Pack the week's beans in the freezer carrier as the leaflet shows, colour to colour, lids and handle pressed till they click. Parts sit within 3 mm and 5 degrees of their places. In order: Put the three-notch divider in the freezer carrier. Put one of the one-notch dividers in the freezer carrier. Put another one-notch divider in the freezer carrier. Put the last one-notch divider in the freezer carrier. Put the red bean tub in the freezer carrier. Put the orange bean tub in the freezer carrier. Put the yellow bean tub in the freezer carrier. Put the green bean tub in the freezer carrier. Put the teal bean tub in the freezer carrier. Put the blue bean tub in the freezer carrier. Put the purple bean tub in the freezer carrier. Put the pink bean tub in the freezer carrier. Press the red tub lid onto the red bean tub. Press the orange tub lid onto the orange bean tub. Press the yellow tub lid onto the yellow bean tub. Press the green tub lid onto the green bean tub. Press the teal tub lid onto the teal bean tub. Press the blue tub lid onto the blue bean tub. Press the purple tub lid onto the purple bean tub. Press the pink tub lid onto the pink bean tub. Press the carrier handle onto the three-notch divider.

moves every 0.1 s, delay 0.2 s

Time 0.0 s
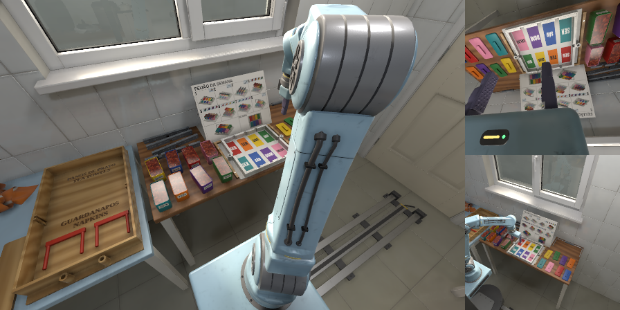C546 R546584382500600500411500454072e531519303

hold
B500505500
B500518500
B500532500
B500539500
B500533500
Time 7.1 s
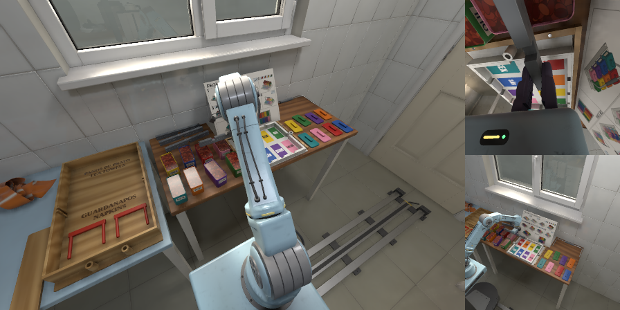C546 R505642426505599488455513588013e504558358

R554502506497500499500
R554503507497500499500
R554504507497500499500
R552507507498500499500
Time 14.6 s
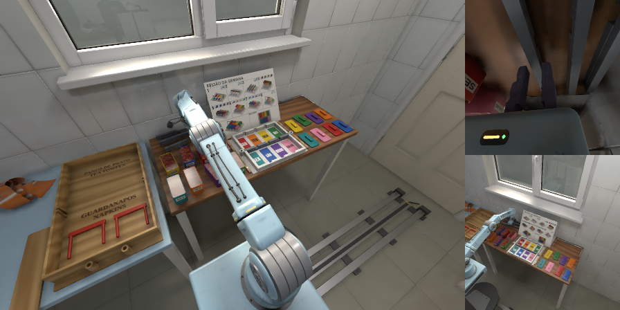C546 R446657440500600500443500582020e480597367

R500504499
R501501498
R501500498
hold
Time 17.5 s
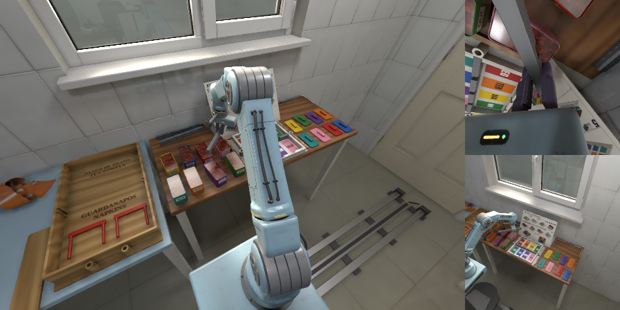C546 R486636422487599497404489526013e511549353

R530505506500482503500
R532505506500482503500
R533506506501483504500
R534508506501483504500
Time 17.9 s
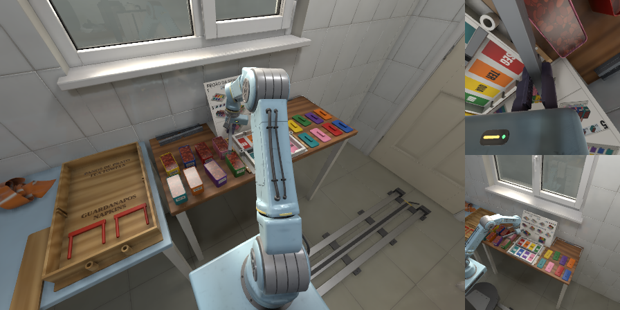C546 R499638424485599493401484499013e521551356

R536510507500482503500
R535513507500483503500
R534515506501484503500
R527517505501487502500
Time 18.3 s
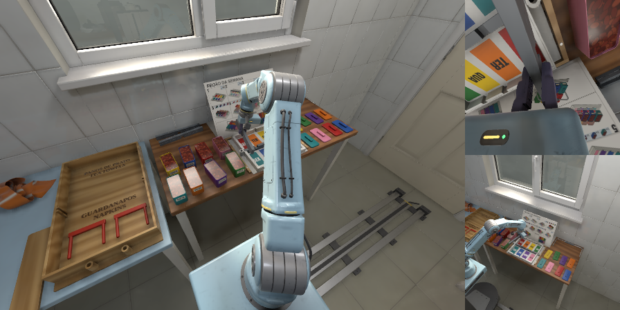C546 R514642427482598489406480473013e532555359

R518518504500491501500
R510514502500495501500
hold
hold
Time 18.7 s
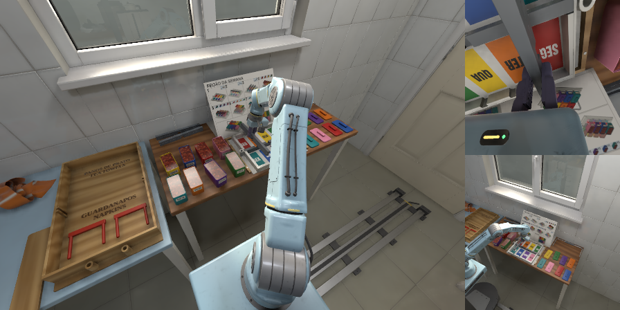C546 R525649428481597486413477457013e540562363

hold
R504504492500499499500
R507508485501499499500
R506508487
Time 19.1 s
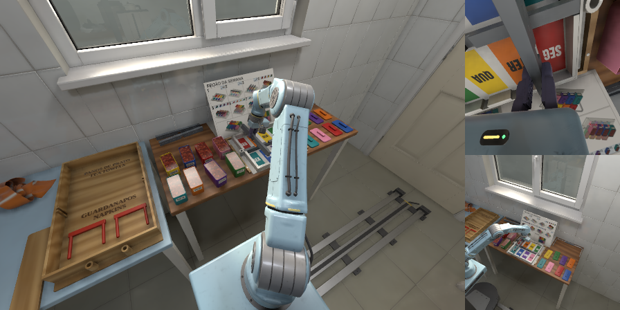C546 R525650428481597487413477456013e541562364

R504506492
R502505497
R501504499
R499503502
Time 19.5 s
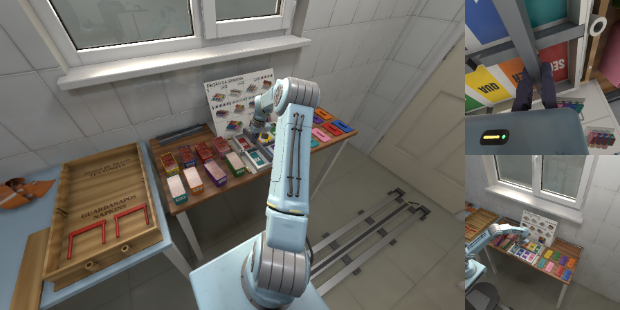C546 R527653423481597487413478456013e543560361

R498501504
R498502503501500501500
R499503502503500501500
R501503502503500499500
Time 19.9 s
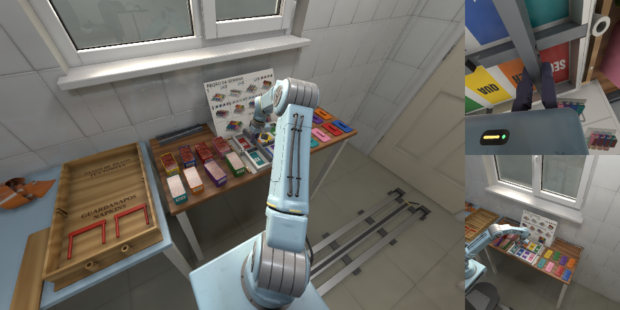C546 R527654424481597488413478456013e543561362

R502504502503500496500
R501506502505500492500
R500507501507500488500
R500506501506500489500
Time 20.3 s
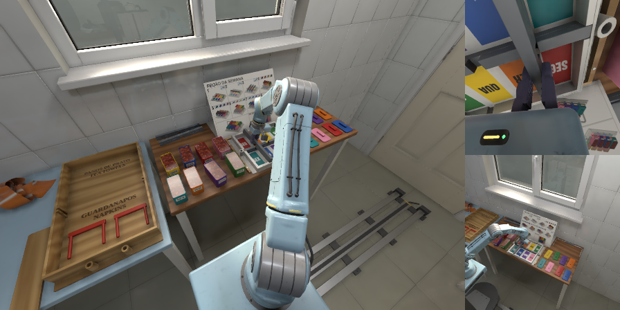C546 R528655424484598491412482455013e543560362

R500506501504499492500
R500504499503499495500
R501505498502500497500
R501509498
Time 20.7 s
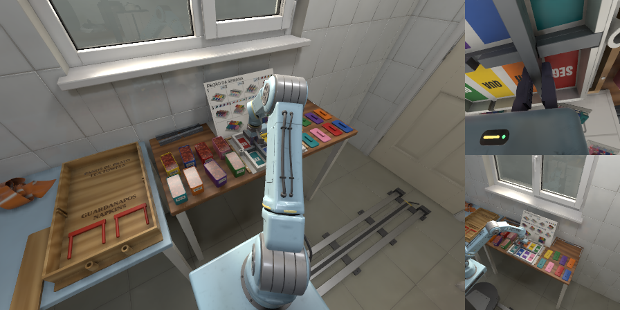C546 R528657424499600499411499454013e535557361

R500512500
R500507500
hold
hold
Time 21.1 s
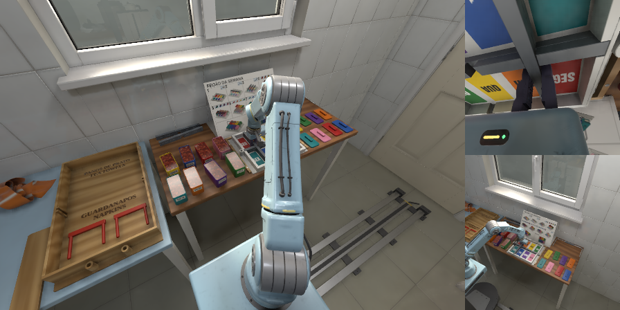C546 R528661424500600500411500454013e533558361

R500502500500500501511
hold
hold
hold
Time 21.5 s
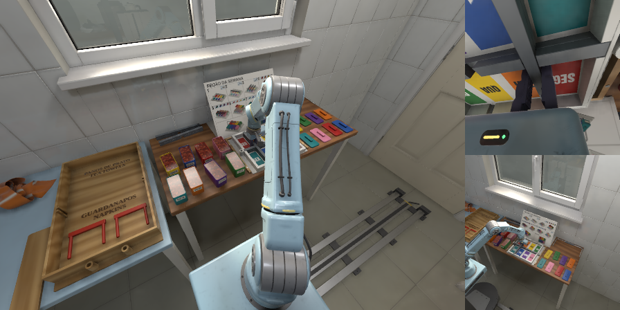C546 R528661424500600500411500454018e533558362

R497491500501501500500
R491477500501504501500
R481469502500508502500
R469470505500513503500
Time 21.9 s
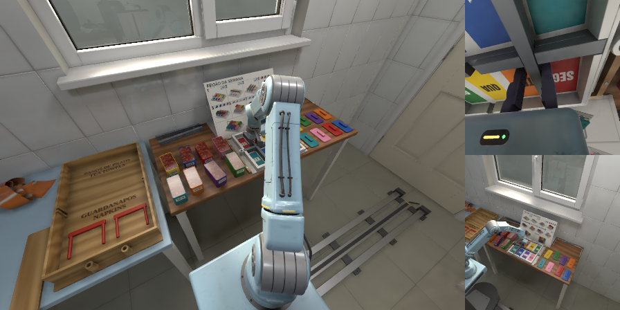C546 R527659424500600501410500455024e533558361

R461477507501517503500
R459483507501518503500
R458487509501518504500
R458490509500518504500
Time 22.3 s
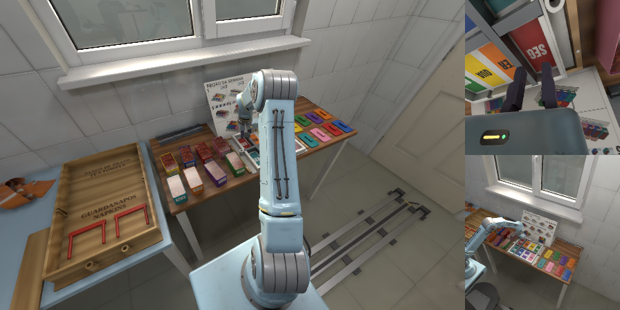C546 R513647426496600502403497475024e527553357

R460493508500518504500
R458494509501519504500
R458495509501518503500
R459496509501518503500
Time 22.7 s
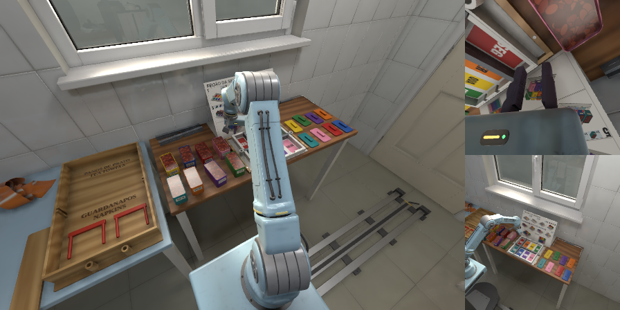C546 R495643430491599505400491503024e516554357

R458497509501518504500
R458498509501518504500
R459500509501518504500
R459500510501518504500
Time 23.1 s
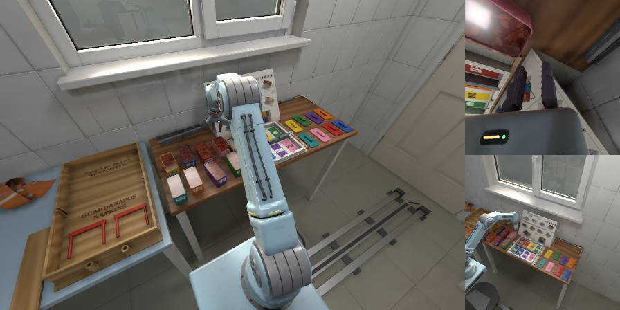C546 R477641434488599510406485530024e505557358

R458501510501519504500
R458502510501519504500
R460503510501518503500
R459505510501518503500
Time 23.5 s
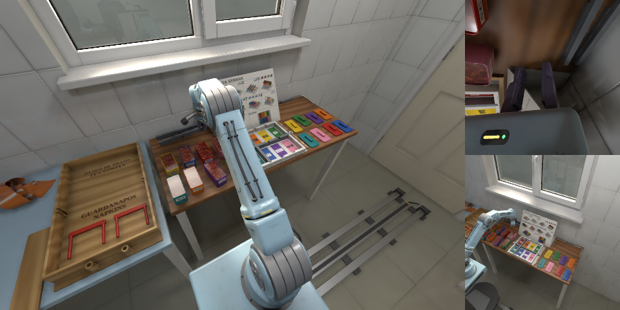C546 R458641439486598515419480555024e494564359

R458508510501518504500
R460510510502517504500
R467513508501515503500
R476516505501511502500
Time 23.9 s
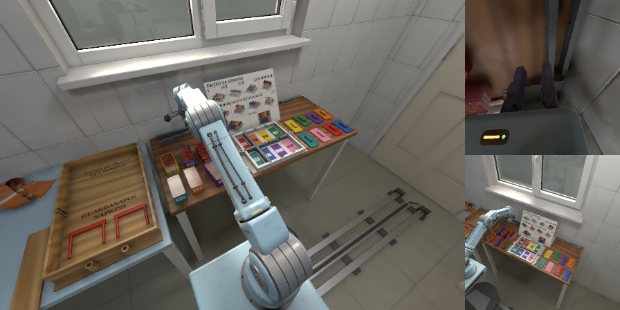C546 R441644443485597520438475574024e482576360

R487514504501506502500
hold
R499501500
R500500500
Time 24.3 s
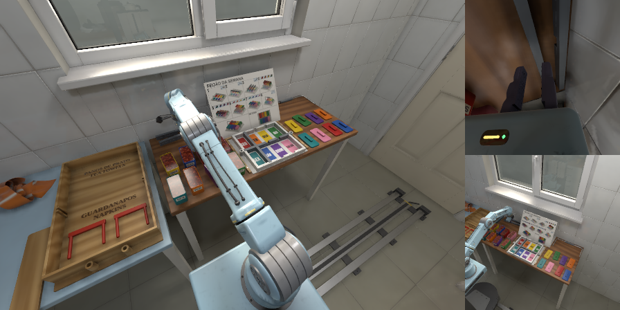C546 R432649445485596523449473582024e475588361

hold
R506506506
R516515516
R517522519
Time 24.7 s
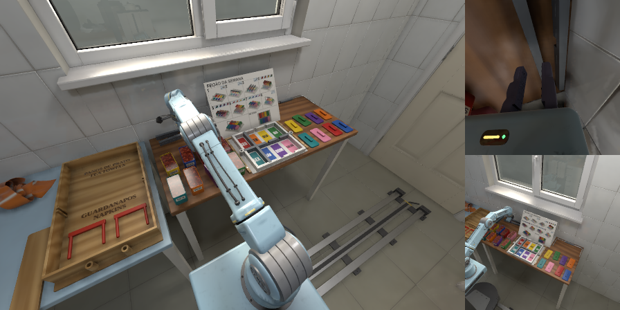C546 R432650445485596523449472581024e475588361

R508523513
R499518505
R498512503
R499505501500500500476
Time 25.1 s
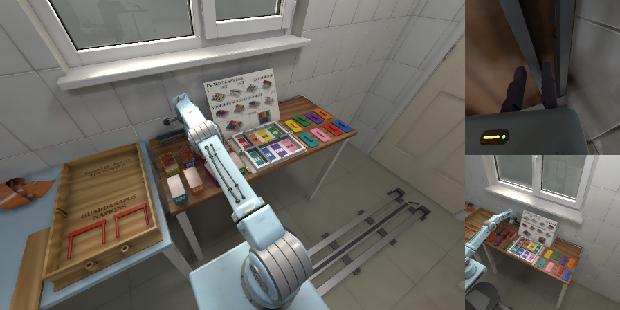C546 R437658452485596523449472581024e478598366

R500500500
R500498499
hold
hold
